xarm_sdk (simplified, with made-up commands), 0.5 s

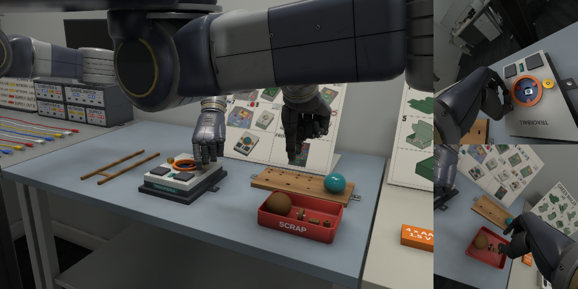R 370 -294 153, 0 0 -100, 100 0 0, 12, tips 15 28 124, 15 66 126, 6 44 74, -10 40 66, -21 39 59. L 426 -55 49, 0 -1 -100, 95 31 0, 6, tips 19 -32 106, 18 -60 108, 7 -45 63, -10 -43 56, -22 -42 51. Base. Camera -270 -466 382, 83 45 -32, 47 -88 0
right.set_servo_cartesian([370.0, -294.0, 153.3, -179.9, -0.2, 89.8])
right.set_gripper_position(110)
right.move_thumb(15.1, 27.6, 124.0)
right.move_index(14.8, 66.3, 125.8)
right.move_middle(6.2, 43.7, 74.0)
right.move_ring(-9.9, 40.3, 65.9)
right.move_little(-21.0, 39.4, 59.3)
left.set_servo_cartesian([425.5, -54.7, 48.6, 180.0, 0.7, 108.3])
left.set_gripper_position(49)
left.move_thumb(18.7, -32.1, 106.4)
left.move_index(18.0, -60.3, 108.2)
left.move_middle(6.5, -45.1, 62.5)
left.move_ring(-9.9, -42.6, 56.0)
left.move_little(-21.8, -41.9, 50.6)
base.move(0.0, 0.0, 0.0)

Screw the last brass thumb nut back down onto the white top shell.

right.set_servo_cartesian([370.1, -294.4, 153.2, -179.9, -0.3, 89.8])
right.set_gripper_position(108)
right.move_thumb(15.2, 27.1, 124.0)
right.move_index(14.6, 66.0, 125.7)
right.move_middle(5.8, 43.4, 73.5)
right.move_ring(-9.9, 40.2, 65.7)
right.move_little(-20.7, 39.4, 59.3)
left.set_servo_cartesian([423.5, -55.0, 49.3, 180.0, 0.1, 80.8])
left.set_gripper_position(79)
left.move_thumb(18.7, -29.1, 106.3)
left.move_index(17.9, -63.2, 108.3)
left.move_middle(6.5, -44.4, 63.0)
left.move_ring(-10.2, -42.0, 56.2)
left.move_little(-21.5, -41.9, 50.5)
base.move(-0.2, 0.0, 0.0)
